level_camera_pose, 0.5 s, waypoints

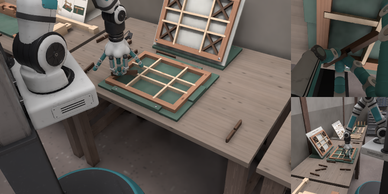R -167 708 1044, -5 100 -1, 13 -1 -99, 6, tips 0 -10 146, 94 -31 144, 7 10 146, -6 9 146, -100 -32 140. Base. Camera 769, -5 63 77, 100 8 0
R458677511495600499513499401006t500500500i500500500m500500500r500500500l500500500 B500500500

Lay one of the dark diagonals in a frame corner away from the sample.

R459680511494600498513499401000t500519486m490486489r510484488
